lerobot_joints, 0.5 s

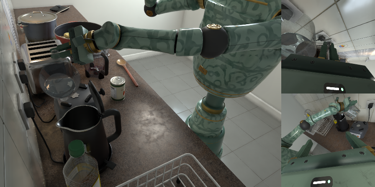R joints 52 45 5 136 -117 110 -5, 345 -185 1442, 47 77 -43, 75 -61 -27, 110. L joints 88 0 -93 38 58 -25 -83, 766 -17 1270, 85 -38 -35, -2 -70 71, 10. Torso joints 505. Camera 741 645 1588, -32 -72 -61, -93 36 6
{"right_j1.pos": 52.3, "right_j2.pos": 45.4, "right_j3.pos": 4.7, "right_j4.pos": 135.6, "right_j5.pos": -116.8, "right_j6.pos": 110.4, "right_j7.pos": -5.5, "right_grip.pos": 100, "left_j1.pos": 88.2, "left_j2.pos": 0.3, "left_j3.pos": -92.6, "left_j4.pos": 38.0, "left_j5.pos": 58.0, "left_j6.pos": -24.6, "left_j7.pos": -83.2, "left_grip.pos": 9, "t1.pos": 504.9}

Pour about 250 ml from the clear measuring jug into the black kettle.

{"right_j1.pos": 52.2, "right_j2.pos": 45.4, "right_j3.pos": 4.8, "right_j4.pos": 135.7, "right_j5.pos": -116.7, "right_j6.pos": 110.4, "right_j7.pos": -5.4, "right_grip.pos": 100, "left_j1.pos": 88.2, "left_j2.pos": 0.3, "left_j3.pos": -92.4, "left_j4.pos": 37.9, "left_j5.pos": 57.2, "left_j6.pos": -25.1, "left_j7.pos": -82.0, "left_grip.pos": 0, "t1.pos": 505.1}
